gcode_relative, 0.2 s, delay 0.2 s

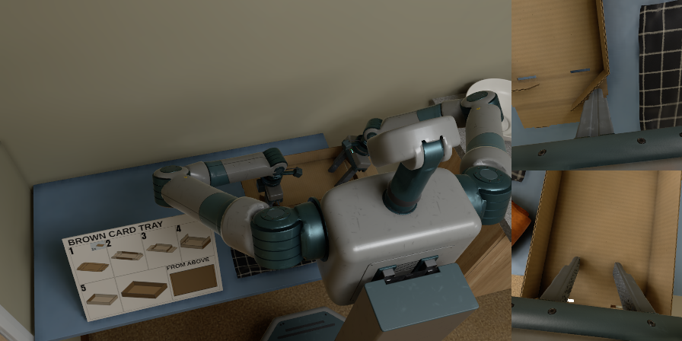R 548 -155 18, 0 38 -92, 100 1 0, 60. L 475 121 35, 0 0 -100, -100 -1 0, 0. Base. Camera -386 438 1550, 55 -17 -82, -24 -97 4

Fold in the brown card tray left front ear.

T2 G91 G1 X6.9 Y-11.7 Z-0.1 A0.0 B0.0 C0.0 S0.3
